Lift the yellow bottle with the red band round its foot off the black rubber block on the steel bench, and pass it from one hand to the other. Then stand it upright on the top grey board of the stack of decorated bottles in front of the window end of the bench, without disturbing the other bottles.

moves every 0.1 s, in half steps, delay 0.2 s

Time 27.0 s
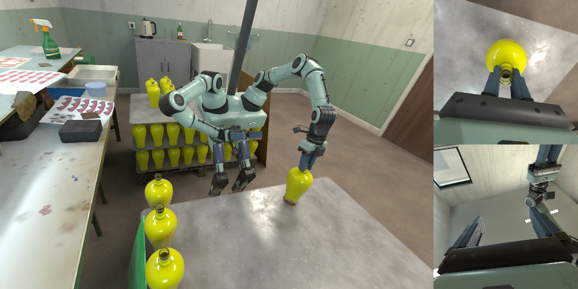C532 R548600437555454430582514555094e461582455 L604624418502600493593500537025e601537491

L500500500
hold
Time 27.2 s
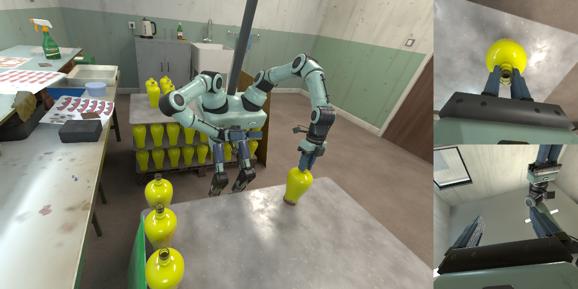C532 R548600437555454430582514555094e461582455 L604624418502600493593500537025e601537491

hold
hold
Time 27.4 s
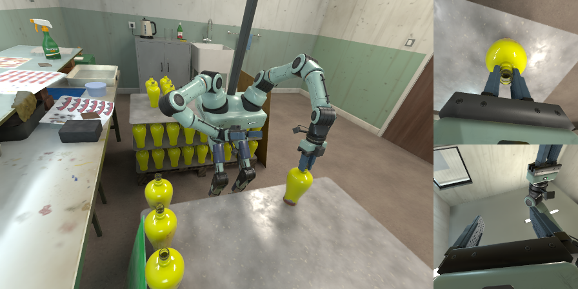C532 R548600437555454430582514555094e461582455 L604624418502600493593500537025e601537491

hold
hold
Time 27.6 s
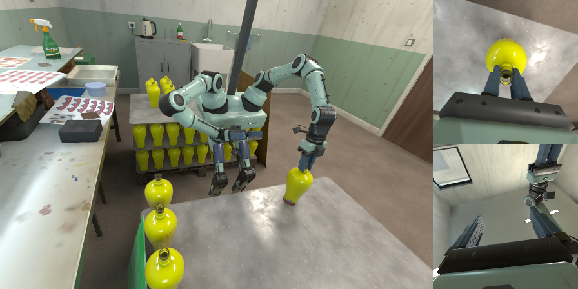C532 R548600437555454430582514555094e461582455 L604624418502600493593500537025e601537491

L502500500500500500530
hold
hold
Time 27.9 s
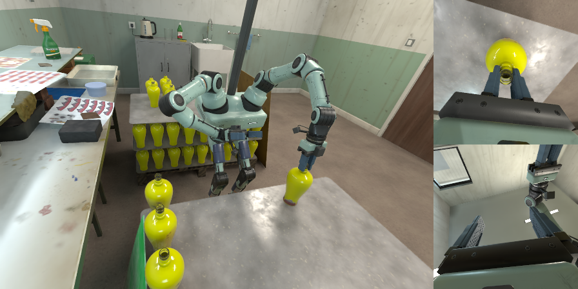C532 R548600437555454430582514555094e461582455 L604624418502600493593500537029e601537491

hold
L500498500500500500539
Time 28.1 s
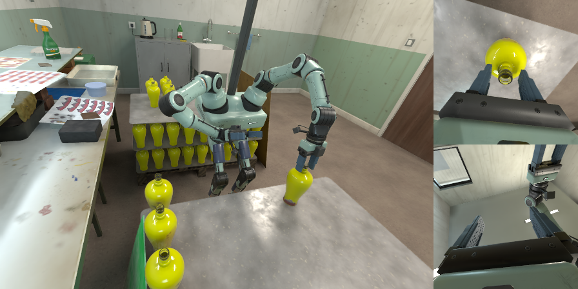C532 R548600437555454430582514555094e461582455 L604624418502600493593500537055e601537491

L500488502
L498472502
